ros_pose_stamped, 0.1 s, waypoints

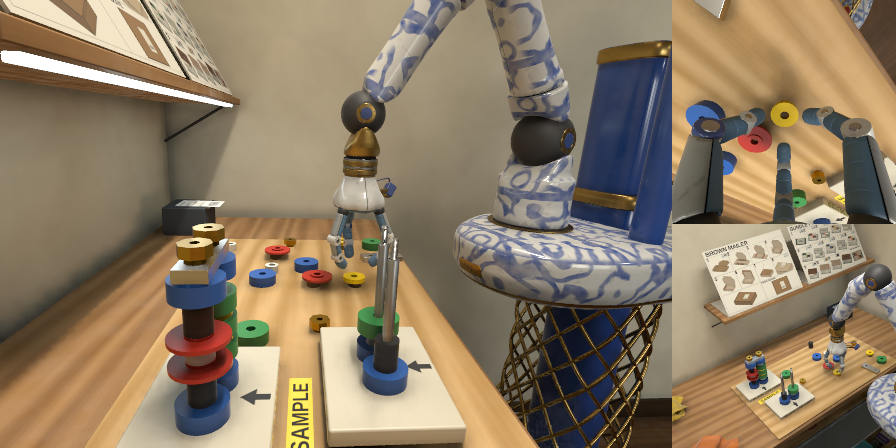R 432 -28 66, 1 0 -100, 7 100 0, 49, tips 0 -33 147, 28 16 146, -28 16 147. Base. Camera 713 600 300, -35 -91 -25, -94 35 4
pose: {position: {x: 0.4324, y: -0.0284, z: 0.0661}, orientation: {x: 0.037, y: 0.999, z: -0.002, w: 0.003}}
gripper: {position: 0.0490}
thumb: {thumb_x: 0.0000, thumb_y: -0.0327, thumb_z: 0.1468}
index: {index_x: 0.0280, index_y: 0.0163, index_z: 0.1461}
middle: {middle_x: -0.0281, middle_y: 0.0160, middle_z: 0.1468}
base: {forward: 0.0000, left: 0.0000, turn_left: 0.000}

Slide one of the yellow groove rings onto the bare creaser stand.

pose: {position: {x: 0.4325, y: -0.0283, z: 0.0516}, orientation: {x: 0.043, y: 0.999, z: 0.000, w: 0.001}}
gripper: {position: 0.0492}
thumb: {thumb_x: 0.0000, thumb_y: -0.0312, thumb_z: 0.1468}
index: {index_x: 0.0282, index_y: 0.0165, index_z: 0.1461}
middle: {middle_x: -0.0270, middle_y: 0.0155, middle_z: 0.1468}
base: {forward: 0.0001, left: -0.0006, turn_left: 0.000}
